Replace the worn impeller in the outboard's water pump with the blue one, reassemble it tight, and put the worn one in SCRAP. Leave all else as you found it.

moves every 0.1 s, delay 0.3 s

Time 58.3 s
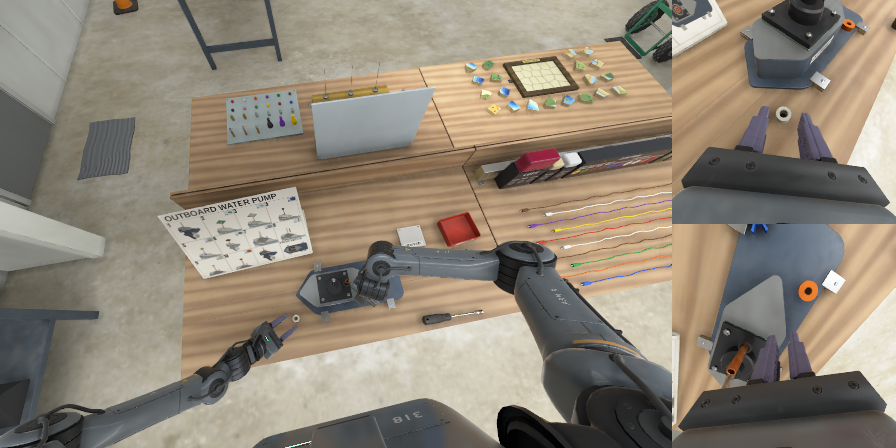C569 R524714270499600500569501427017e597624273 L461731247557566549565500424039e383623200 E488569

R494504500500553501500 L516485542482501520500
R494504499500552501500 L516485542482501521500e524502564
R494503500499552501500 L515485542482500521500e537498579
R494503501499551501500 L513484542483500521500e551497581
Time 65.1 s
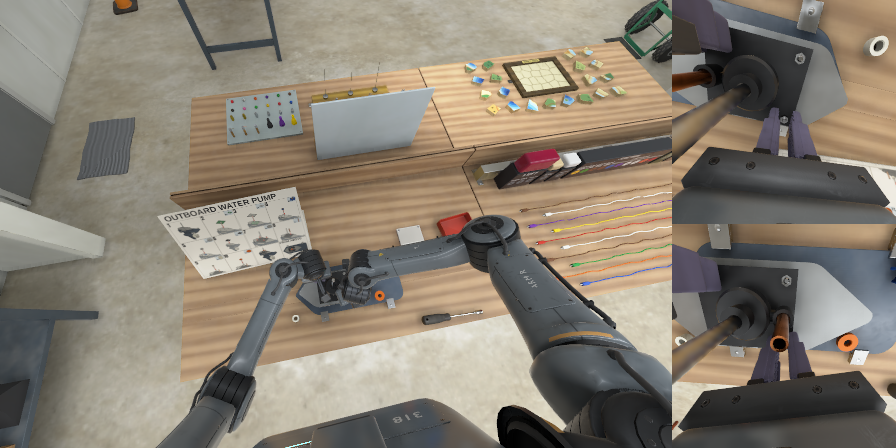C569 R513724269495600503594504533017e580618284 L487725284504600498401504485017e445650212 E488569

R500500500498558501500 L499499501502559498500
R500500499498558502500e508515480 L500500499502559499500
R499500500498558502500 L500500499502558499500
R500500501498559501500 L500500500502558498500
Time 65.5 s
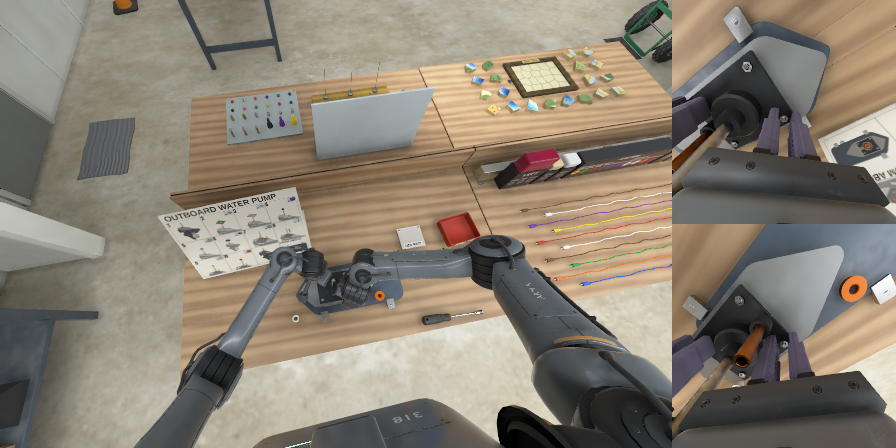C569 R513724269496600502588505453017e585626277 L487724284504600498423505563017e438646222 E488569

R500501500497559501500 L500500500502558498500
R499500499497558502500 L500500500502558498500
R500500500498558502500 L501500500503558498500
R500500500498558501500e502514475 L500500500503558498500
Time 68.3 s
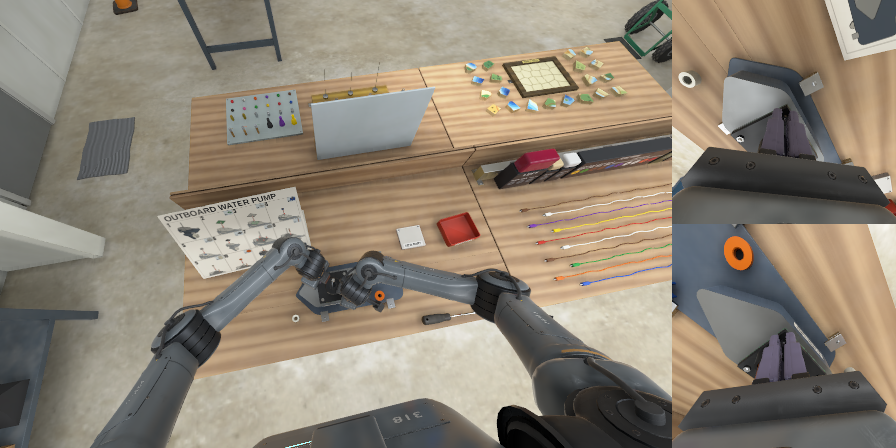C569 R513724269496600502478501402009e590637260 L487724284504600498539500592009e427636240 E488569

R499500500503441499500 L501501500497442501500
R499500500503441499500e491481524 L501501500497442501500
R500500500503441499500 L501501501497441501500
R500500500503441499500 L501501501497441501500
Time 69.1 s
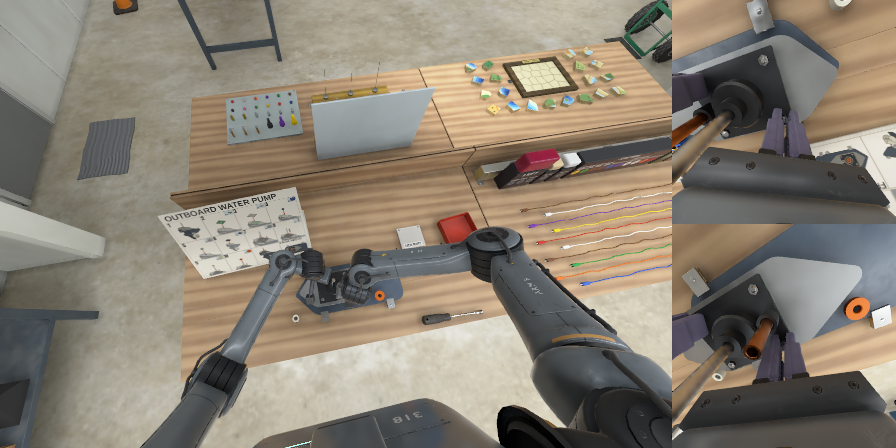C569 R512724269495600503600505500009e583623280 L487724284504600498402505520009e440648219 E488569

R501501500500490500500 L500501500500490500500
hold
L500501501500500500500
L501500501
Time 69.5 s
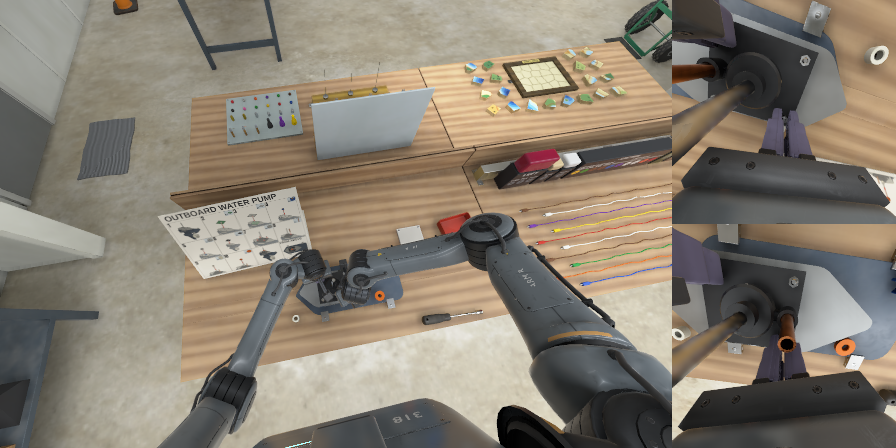C569 R512724269495600503587503549009e579618285 L487724284504600497405503469009e446650212 E488569

hold
hold
hold
R500500500500517500500 L500500500501517499500
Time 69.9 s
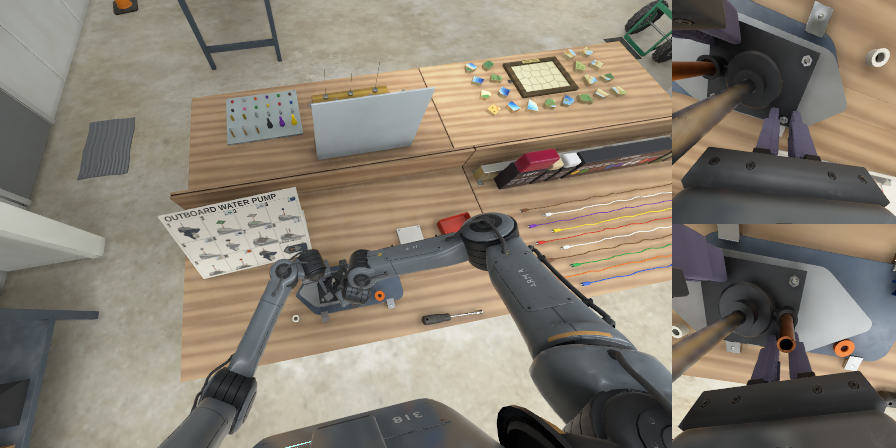C569 R513725269495600502587503549017e579617285 L487725284504600497405503468017e446650211 E488569

R500500500499535501500 L500500501502535499500
R500500499498547501500e510513487 L500500501502548499500
R500500500497555501500 L501500500502555499500
R499500500497558502500 L499500500502558499500e480490529
R500500499498559502500 L499500500502558498500
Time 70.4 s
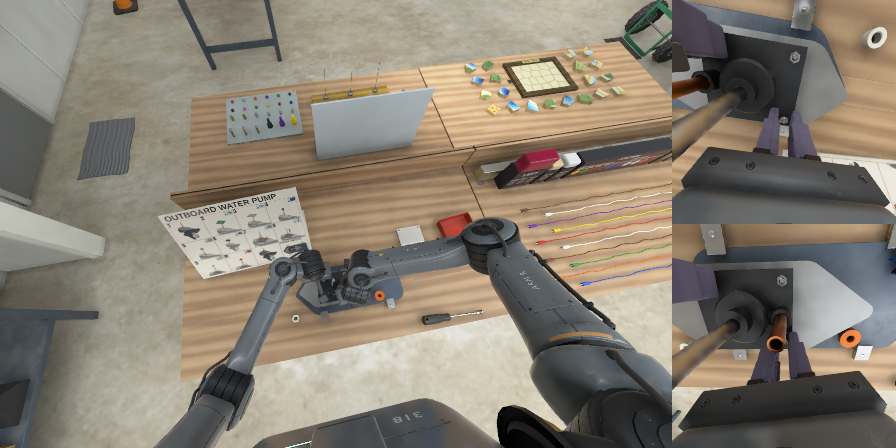C569 R512725269495600503597504526017e581620283 L487725284504600498400504493017e444649214 E488569

R501500500498558501500 L499500500502558498500
R500500500497558501500 L500500500502558498500
R500501500497559501500e505515479 L500500500502558499500
R500500500498558501500 L500500500502558499500
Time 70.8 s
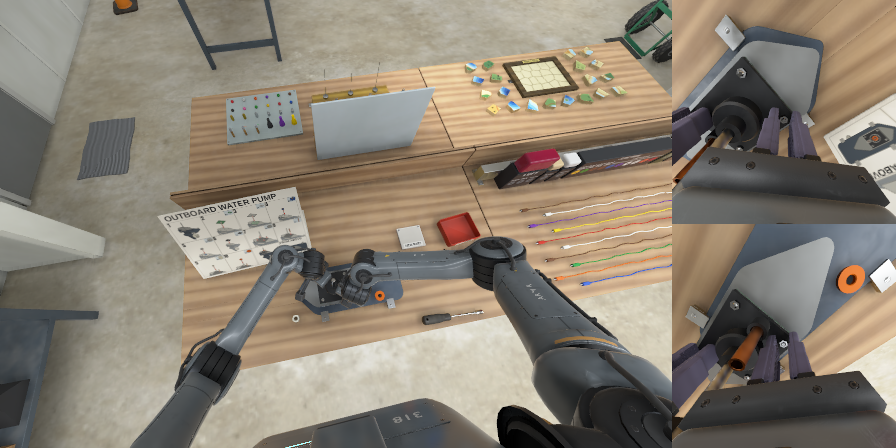C569 R513724269495600503582505443017e586627275 L487724284504600498431504572017e436645226 E488569

R500500500498558501500 L500500500502558498500
R499500499498558502500 L500500500502558498500
R499500500498559502500 L501499500503558498500
R500500500497558502500e501514472 L501499500503558498500
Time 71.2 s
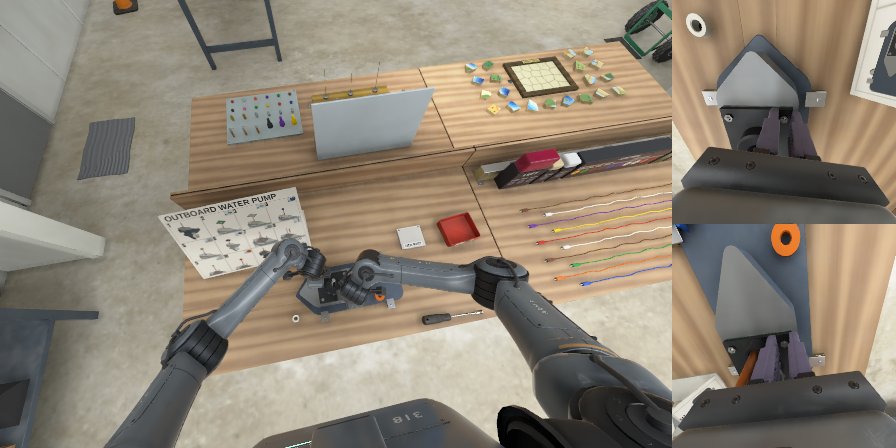C569 R513724269496600502508503400017e589634265 L487725284504600498512502599017e429639236 E488569

R500500500497558502500 L500500500502558498500
R500500500498558501500 L500500501502558498500
R500500499498558501500 L500500500503558498500
R499500499498557502500e495511465 L500500500503557499500
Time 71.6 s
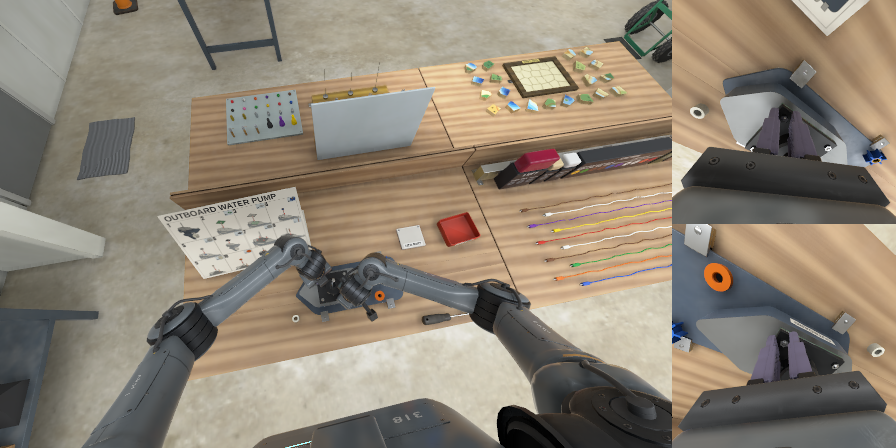C569 R512724269495600502428498431017e590641253 L487724284505600498584497554017e426632244 E488569

R499500500498551501500 L500500500502551499500
R500500501498541501490 L501499501502541499490
R499500500499524501500 L500500500501525499500
R500500500500509500500 L500500499500510499500
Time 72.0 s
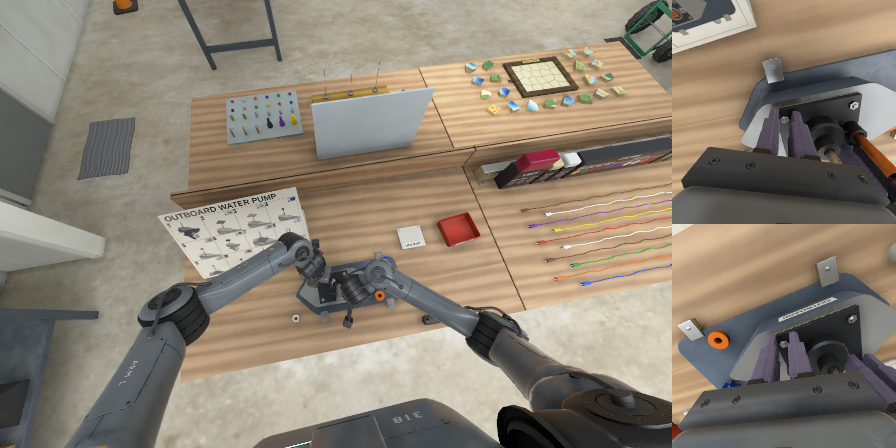C569 R512724269495600502401495512017e588647237 L487725284504600498595495469017e425625252 E488569

R500499501501502500500
R500500501501497500500 L500499500500497500500
R500500501501483500500e504496515 L500499500499483501500
R500499501502467499497 L500499500498467501497
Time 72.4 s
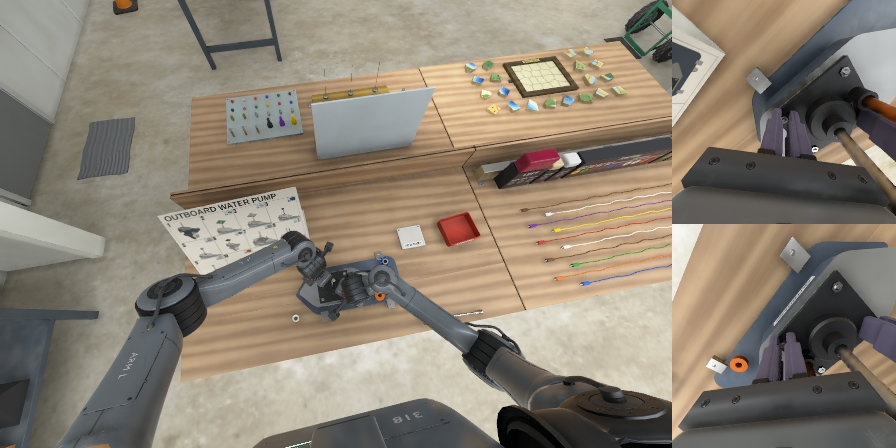C569 R512724269495600502414495551009e586649229 L487725284505600497575495434010e425622255 E488569

R500499501503452499500 L500499500498453501500
R500499502503444499500 L500499500498445501500
R500500502503441499500e505486541 L500499500497442501500
R499500502503440498500 L500500500496441501500
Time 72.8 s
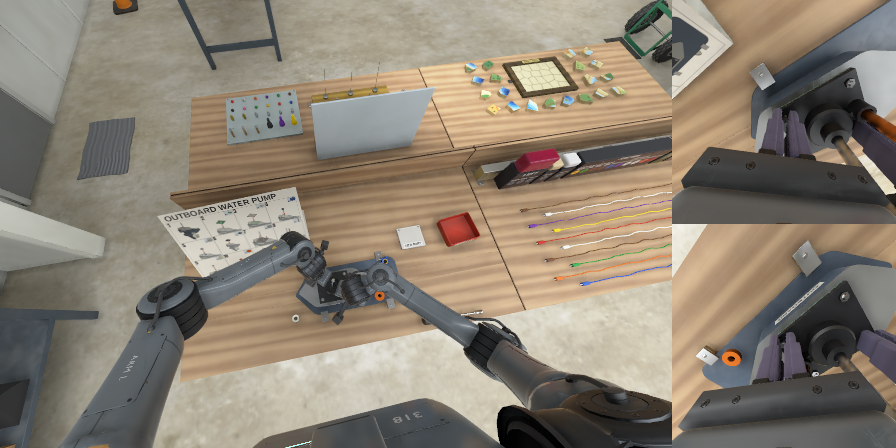C569 R512725269495600502404495528009e587648234 L487725284505600497589495455009e425624253 E488569

R499500502503441498500 L500500500497441501500
R499500501503441499500 L500500500497441502500
R499500501503440499500e500482532 L500500500497442501500
R499500501504440499500 L500500500497442501500
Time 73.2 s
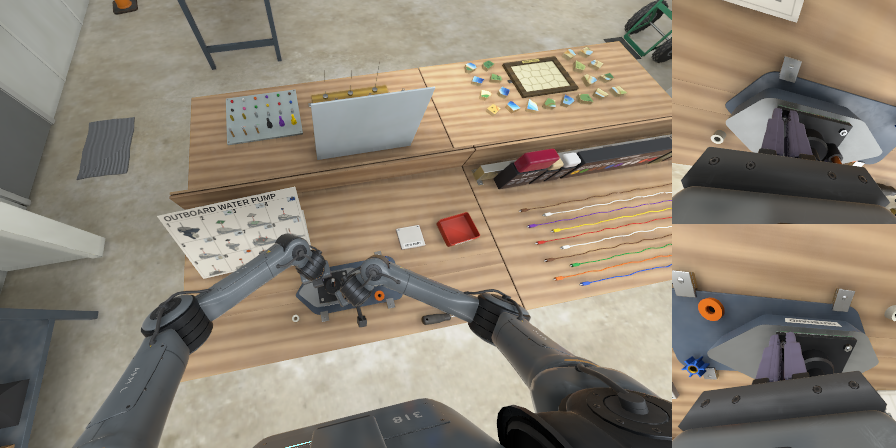C569 R513724269496600502416497446009e589642250 L487725284505600498593496538009e425630246 E488569

R498500501504440499500 L500500500497441501500
R498500500503441499500 L500500500497442501500e515516478
R498500500503441498500 L500500500497442501500
R499500500503440499500 L500500500497441501500
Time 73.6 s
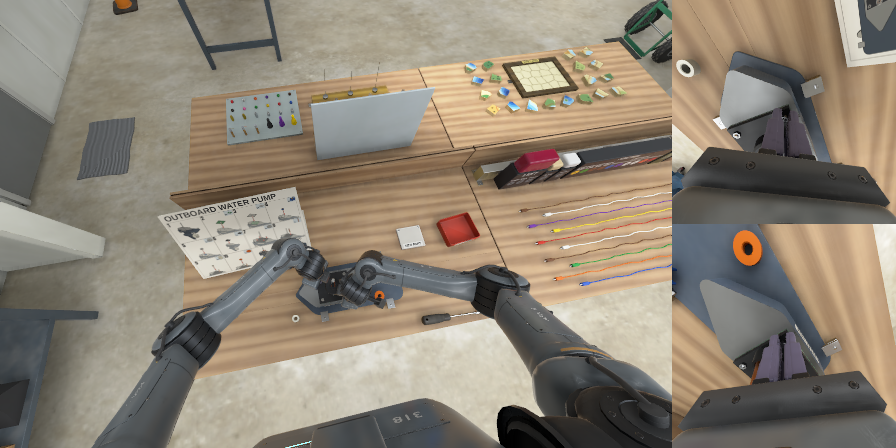C569 R513725269496600502490502401009e589635263 L487725284505600498529500596009e427637238 E488569

R499500500503440499500 L500500500496441501500
R499500499503441499500 L500500500496442501500
R499500499503441498500e487481522 L500500500497442501500
R500500499503443498500 L500500500497443501500
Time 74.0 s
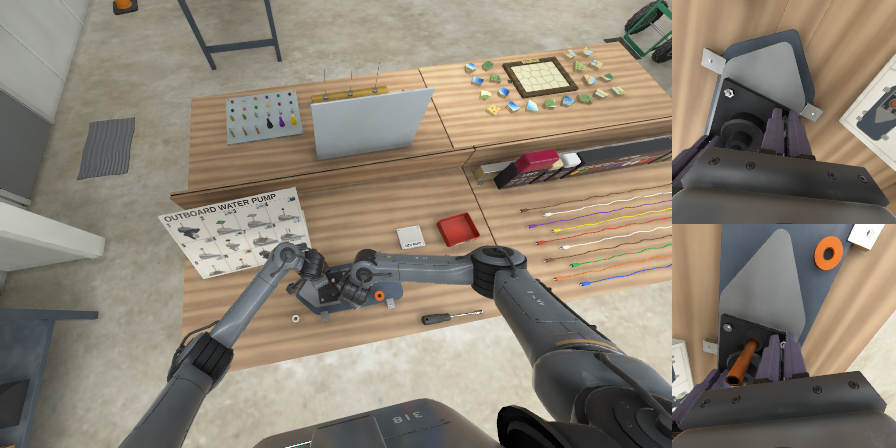C569 R513725270496600502571505429009e587628273 L487725284504600499444504583009e433644227 E488569

R500500499502449499500 L500500500497449501500
R501500499502459499508 L500500500498459501508
R501500499501476499500 L500500500499476501500
R501500499500490499500 L500500500499491500500
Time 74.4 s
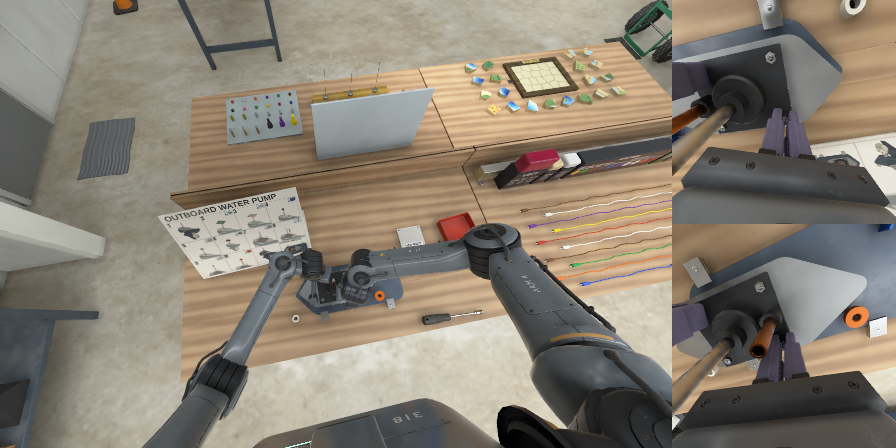C569 R512725270496600503599504510009e581621282 L487725284505600498401505509009e442648217 E488569

L500500500499498500500
R501500499500503500500 L501501499500503500500
R500500500500518500500 L501500500501517500500
R500500501499534501500 L500500500502534499500
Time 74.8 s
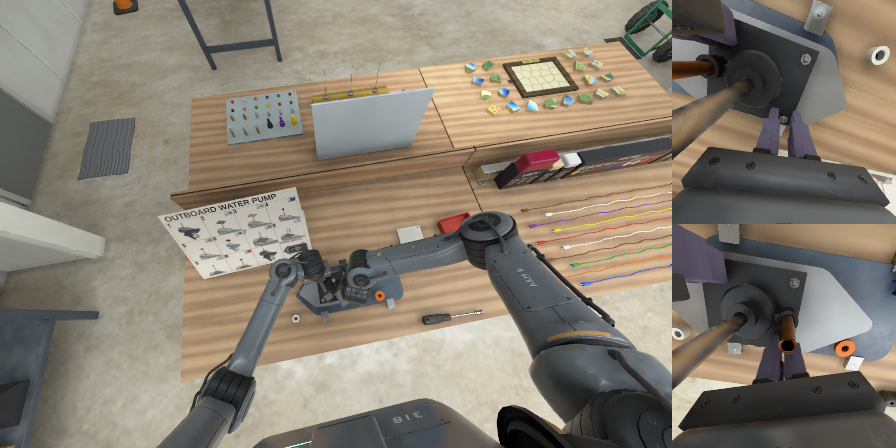C569 R512725269495600503587503549009e579617286 L486724284504600498405503468017e445650212 E488569

R500500501498547501500 L500500501502547498500
R501500501497554501500e511515484 L500500500502555499500e482491527
R500500500497557502500 L500500500502558499500
R499500500498559502500 L499500500502558498500
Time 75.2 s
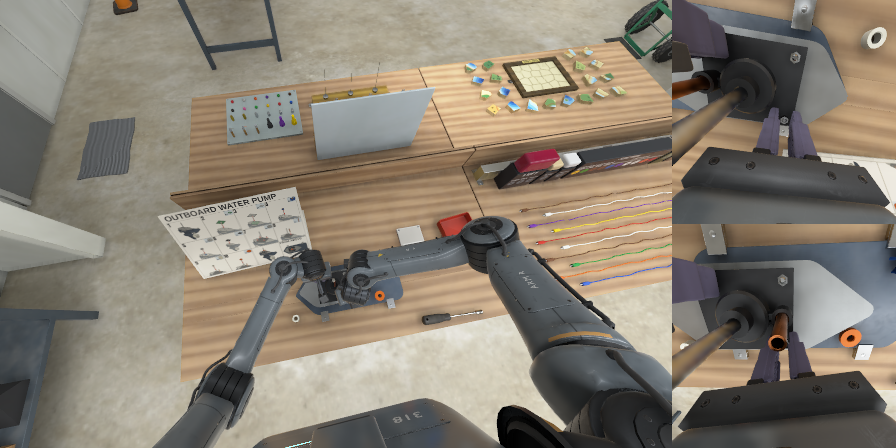C569 R512725269495600503597504525017e581620283 L487725284504600498400504494017e443649214 E488569

R500501499498559501500 L500500500502558498500
R500500499498558501500 L499500500502558499500
R500500501497559501500e506515480 L500500501502558499500
R500500501497559502500 L501500500502558498500
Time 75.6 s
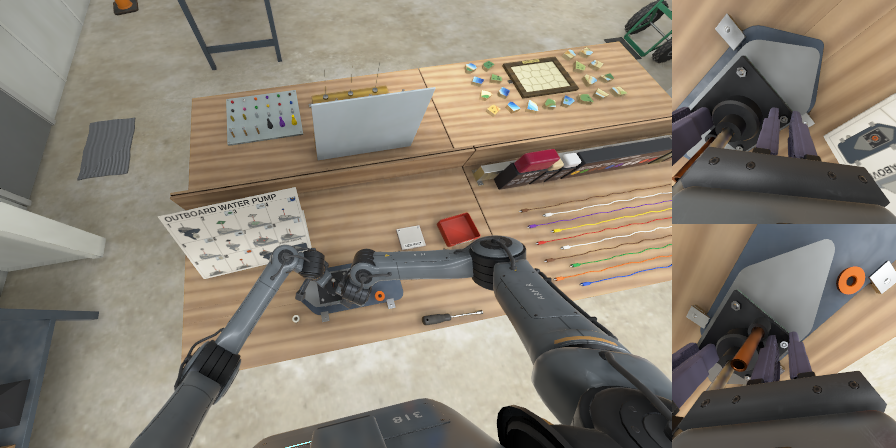C569 R513725269495600503582505444017e586627275 L487725284505600498430505572017e435645226 E488569

R500500500498558502500 L500499500502558498500
R500500498498558501500 L500499499503558498500
R500500499497558501500 L501500500503558498500
R499500500497558502500e500514473 L499500500502558498500
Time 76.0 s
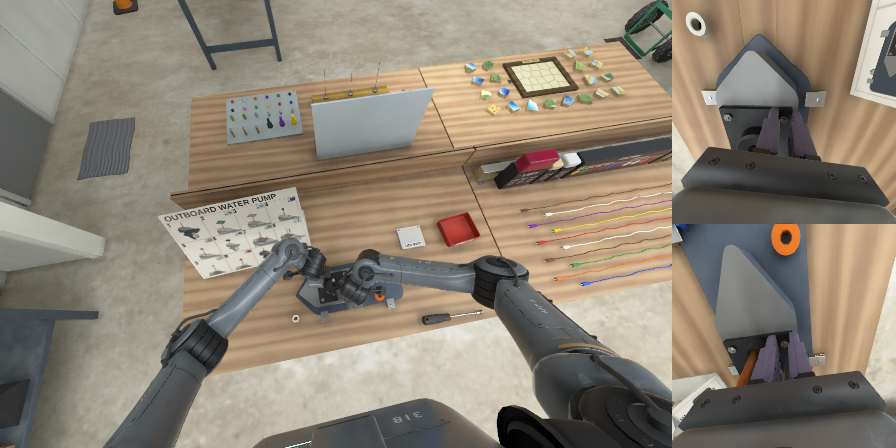C569 R512724270495600502508503400017e589634265 L487725284504600498511502599017e429638236 E488569

R500500501498558501500 L500500501502558498500
R499500501498559501500 L500500500503559499500
R499501499498559502500 L500500500503559499500
R500500499498557502500e496511465 L501500500502557498500
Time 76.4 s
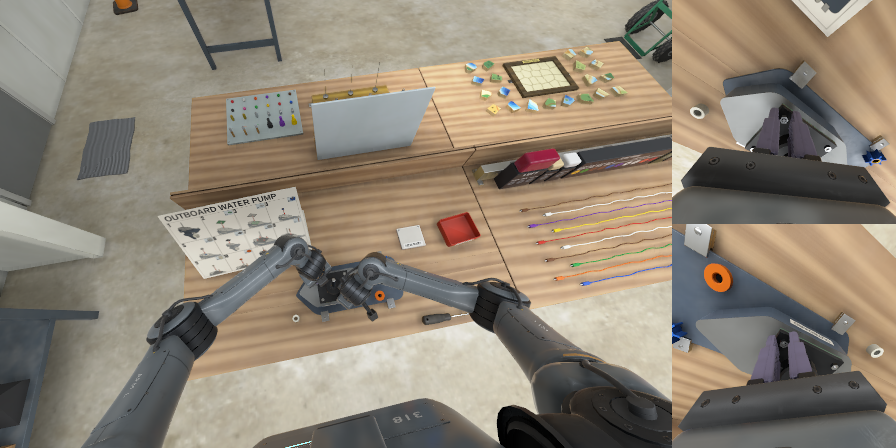C569 R513724269495600502428498431017e590641253 L487725284505600497584497554017e426632244 E488569

R500499500498550501500 L501499500502551498500
R500500501498541501490 L500499500502541499490
R500500499499525501500 L500500500501524499500
R500500500500509500500 L500500500500509499500
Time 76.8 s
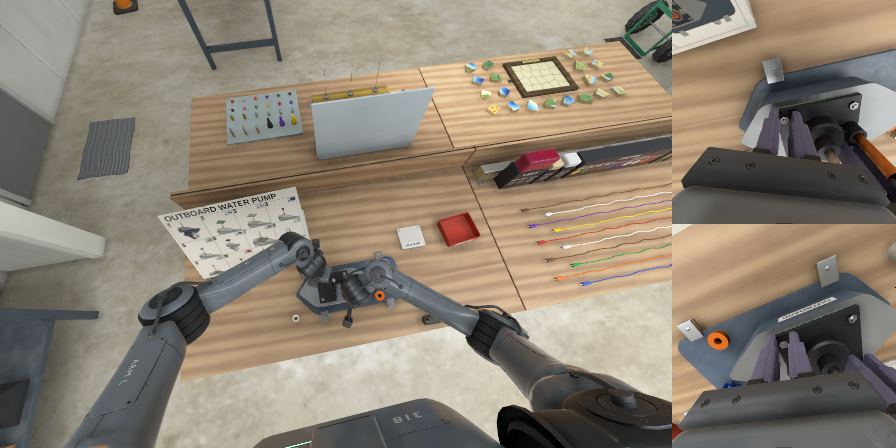C569 R512724269495600502401495512017e588647238 L487725284505600497595495469017e425625252 E488569

L499500500500502500500
L500500500
hold
L500500500500500500497
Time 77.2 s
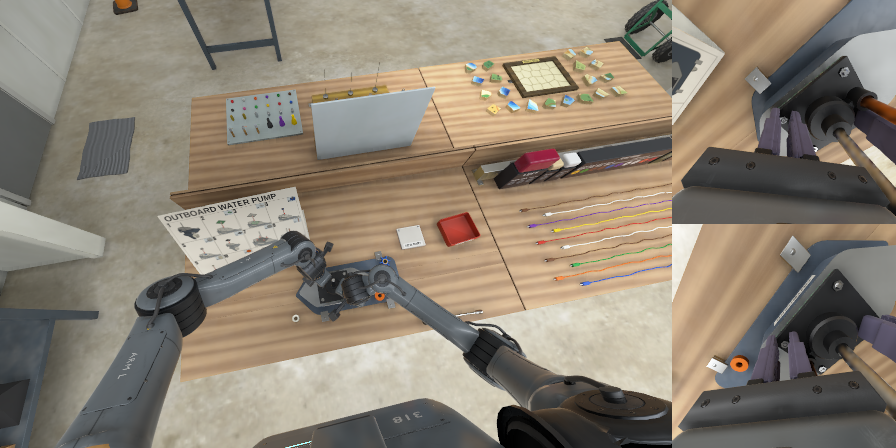C569 R513725269495600502414495551016e586649230 L487725284505600497575494434010e424621255 E488569

R500500500500500500497
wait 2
R500500500501483500500e505496515 L500500500499483500500
R500499500502465500500 L500500500498465501500
R499499500502452499500 L500500500498453501500
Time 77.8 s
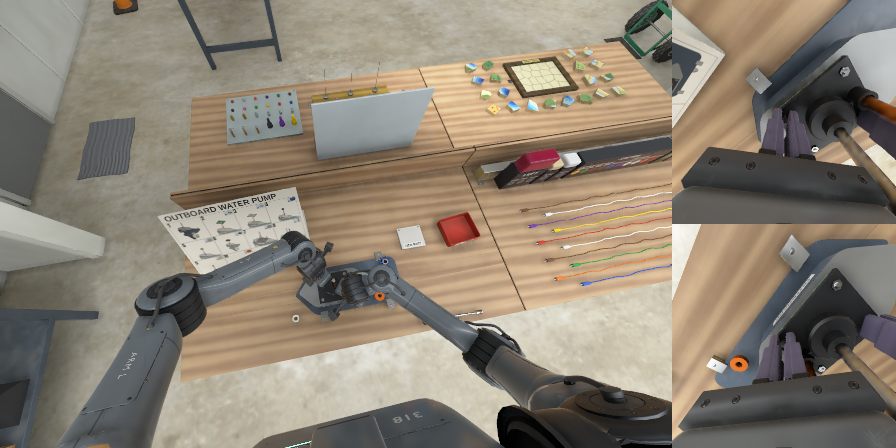C569 R513725269496600502414495551009e586649230 L487725284505600497575495434009e425622255 E488569

R499500500503445499500 L500500500498445501500
R500500500503442499500e506486539 L500500500497442501500
R500500500503441499500 L500500500497441501500
R500500500503442498500 L500500500497442502500
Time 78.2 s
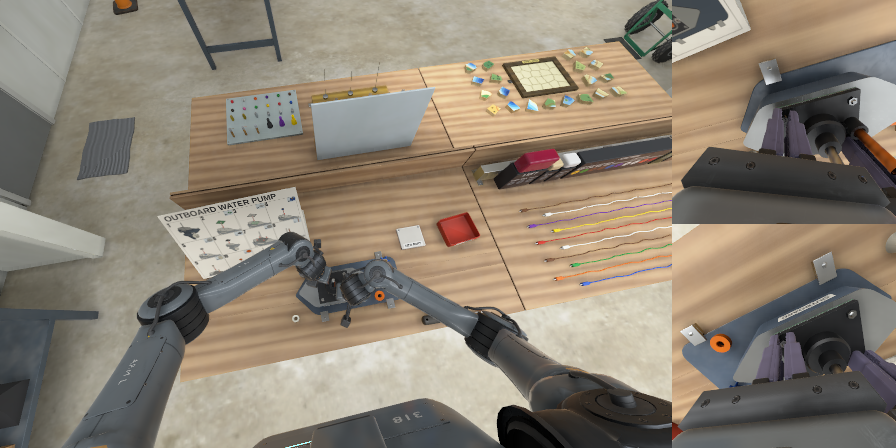C569 R513725269496600502400496497009e588646239 L487725284505600498598495483009e424625252 E488569

R500500500503442498500 L500500500497442502500
R500500500503442499500 L500500500497442501500
R500500500503442499500e497483529 L500500500497441501500
R500500500503442498500 L500500500497441501500
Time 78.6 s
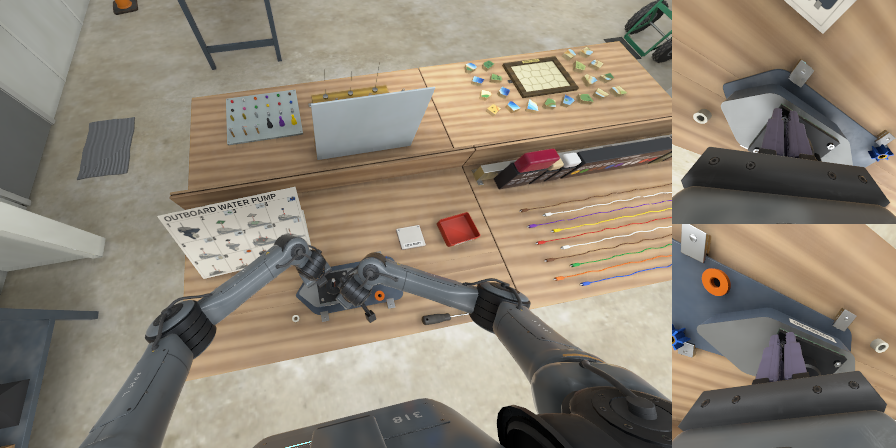C569 R512724269496600502439499420009e590640254 L487724284504600498575498566009e425632244 E488569

R500500500503442498500 L500500500497442501500
R500500500503442498500 L500500500497442502500e516515477
R500500500503441498500 L501500500497442502500
R500500500503441499500 L501500500497442501500
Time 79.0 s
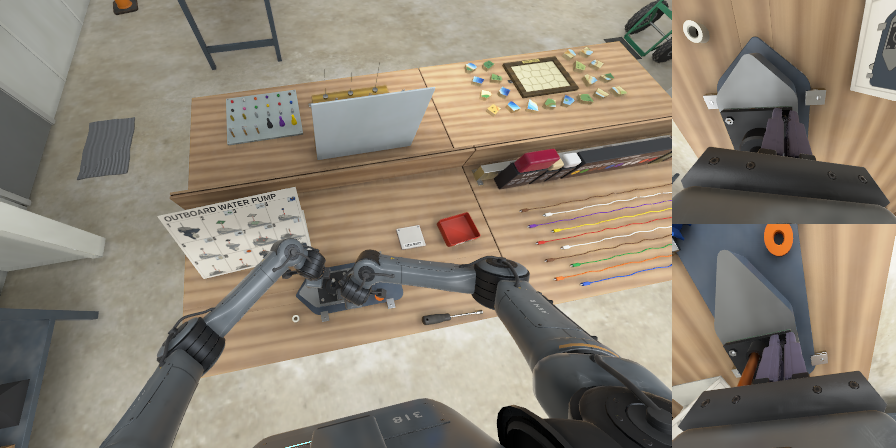C569 R512724269495600502523503403009e589633267 L487724284505600498496502600009e429638236 E488569

R500500500503441499500 L501500500497441501500
R500500500503442499500e487482521 L501500500497441501500
R500500500503443499500 L501501500497443501500
R500500500503449499500 L500501500497450501500
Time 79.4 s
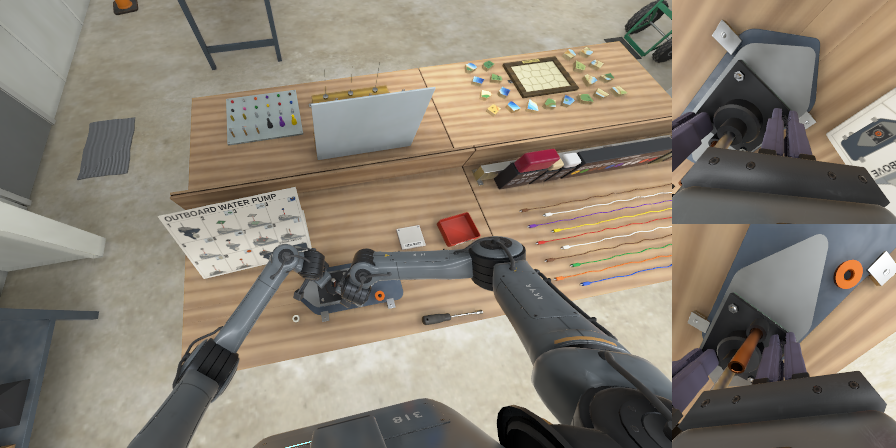C569 R512725269495600502590505457009e585626276 L487724284504600498420504560009e436645225 E488569

R501500500503459499508 L500501500498459500508
R501500500502475499500 L500501500499475500500
R501500501501490499500 L500501500499491500500
L500501500500499500500
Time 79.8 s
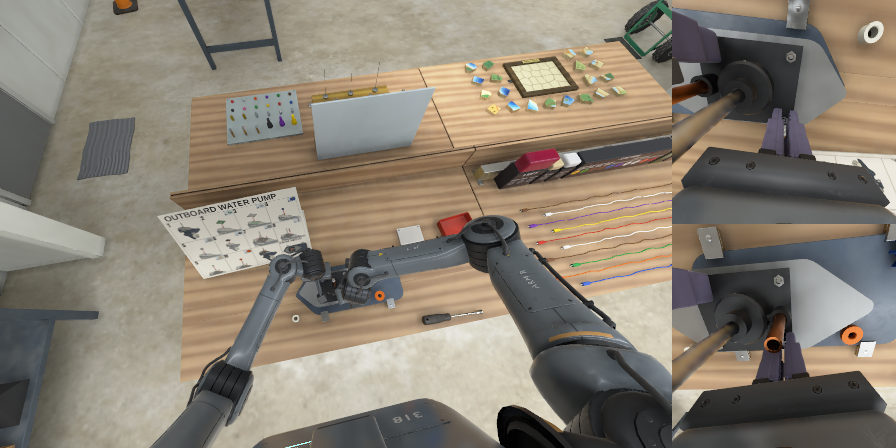C569 R512724269495600502593504535009e580618284 L487724284504600497402504483009e444649215 E488569

R499500500500503500500 L502500500500503500500
R499500500499518501500 L501500500501517499500
R499500500498534501500 L500499501502534499500
R500500500498547501500 L500499501502547499500e484493522
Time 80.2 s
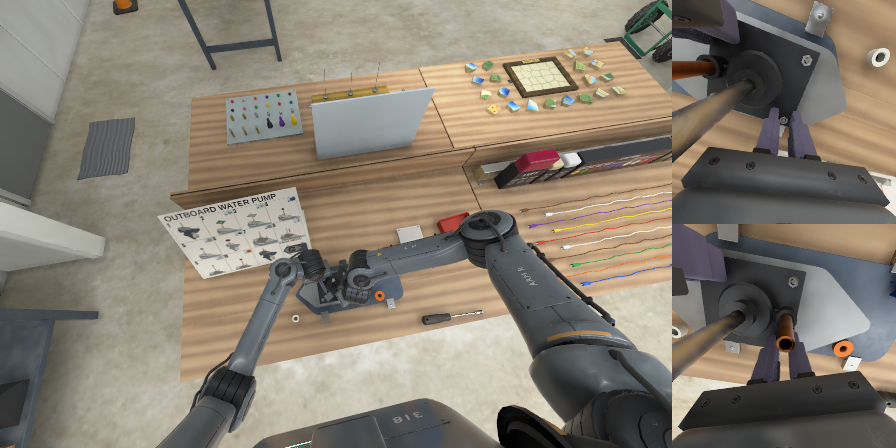C569 R513724269496600503587502549017e578616286 L487725284504600497405503468017e445650212 E488569

R500500500498555501500 L500500501502555499500
R500500500498558501500e511516482 L499500500502558498500
R500500500498558502500 L500500499502558498500
R500500500497558502500 L500500500502558498500
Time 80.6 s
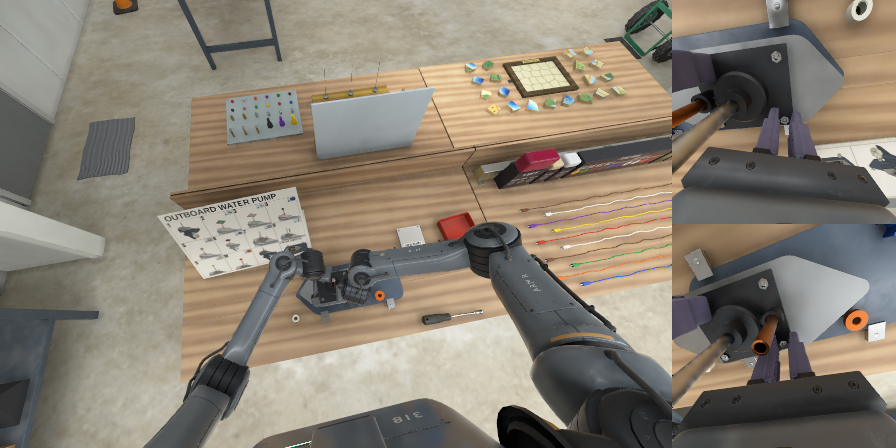C569 R512724269496600503600505495017e582621282 L487724284504600498403504523017e441648218 E488569

R501500500497558501500 L500500500502558499500
R500500500498558501500 L499500500503558499500
R499500500498559501500e506515479 L500500500502558498500
R500501499497559502500 L500500500502558498500
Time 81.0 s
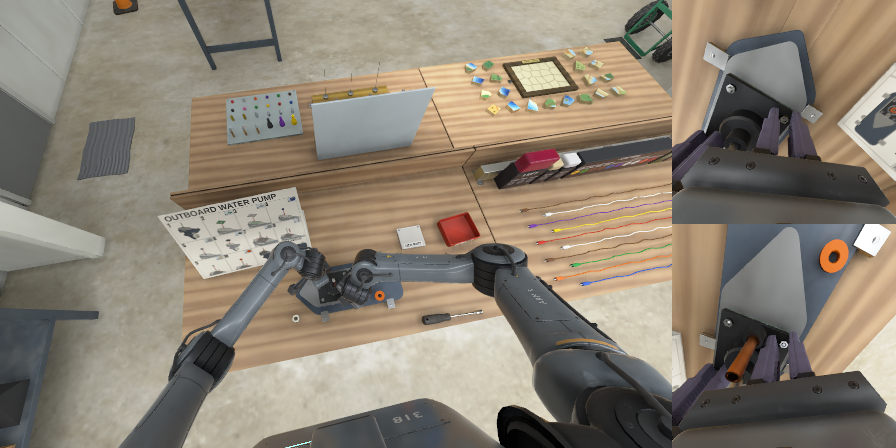C569 R513725269496600502559504420017e587628273 L487725284505600498458504590017e433643229 E488569

R500500500498558502500 L501499501503558498500
R500500499498558501500 L500500499503559498500
R499500500497558501500 L500500499502558499500
R499500500497559502500e499514471 L500500501502558499500
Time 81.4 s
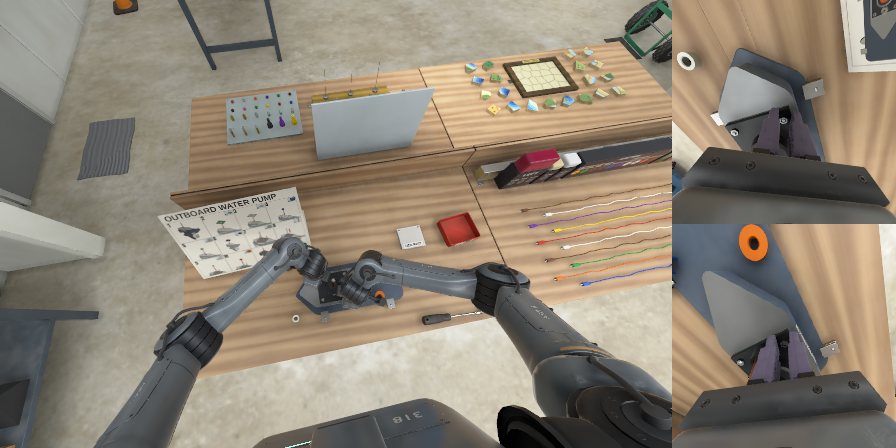C569 R513724269495600502475501403017e589635263 L487724284505600498543500590017e428637239 E488569

R500500500498558502500 L501500501502558498500
R500500500498558501500 L500500500503558498500
R499500499497557501500 L499500499503557498500
R499500500498551501500e495509469 L500500500502551499500
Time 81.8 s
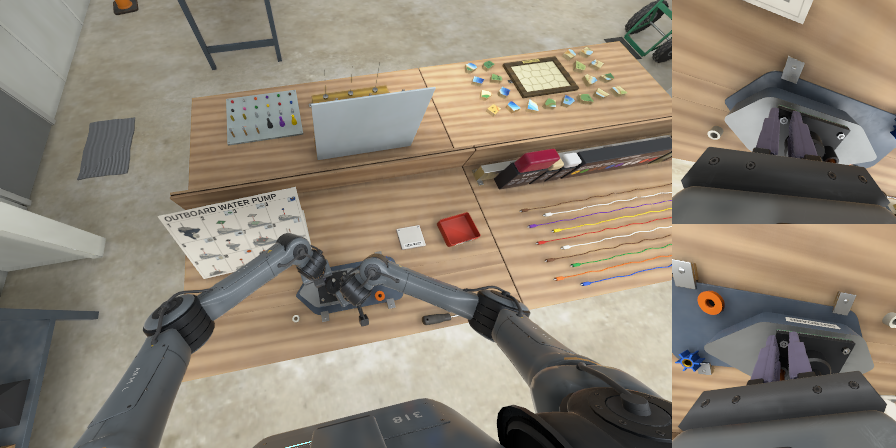C569 R513724269495600502409497459017e590642250 L487725284504600497597496523017e425630247 E488569

R500500501499541501490 L501499500502542499490
R501500501500524501500 L501499501501525499500
R500500499500509500500 L499500500500509500500
R500499500500502500500 L500500500500502500500
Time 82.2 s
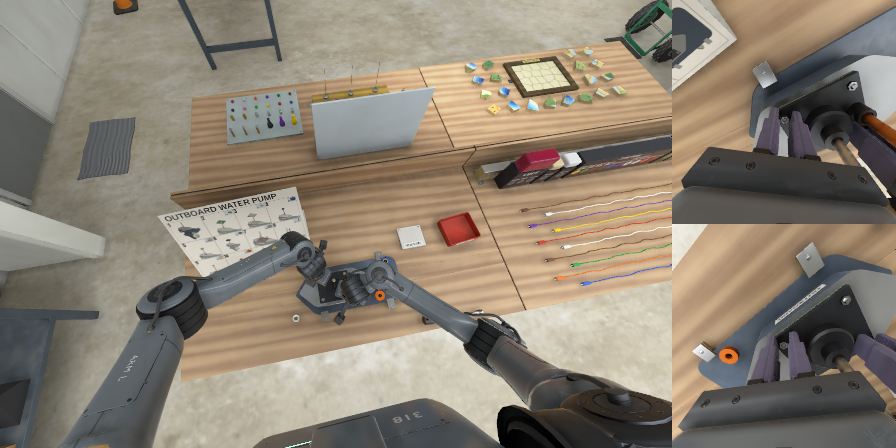C569 R512724269495600502407495537017e587648235 L487725284504600497584495446017e425623254 E488569

R500499500500497500500 L500500500500497500500
R500499500501483500500 L500500500499483500500
R500499500502466499497 L500500500498467501497
R500499501502453499500e506491534 L500500500498453501500
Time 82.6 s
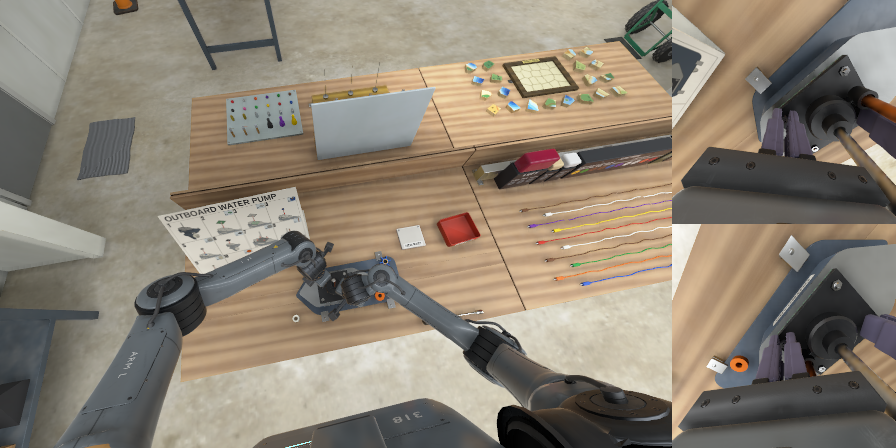C569 R513725269495600502414495551009e587648231 L487725284505600497575495434009e425621256 E488569

R500499501503445499500 L500500500498445501500
R500499501503442499500 L500500500497442501500
R500499501503442499500 L500500500497442501500
R500499501503442498500e501484534 L500500500497442501500
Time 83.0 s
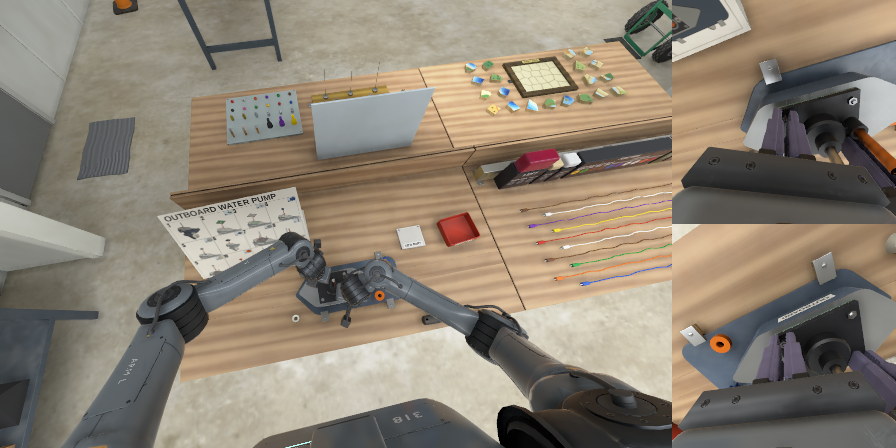C569 R512725269495600502400495497009e588646240 L487724284505600498599495484009e424625252 E488569

R500499501503441498500 L500500500497441501500
R500500501503441499500 L500500500497441502500
R499500501503442499500 L500500500497442502500
R500500500503442498500 L500501500497442501500
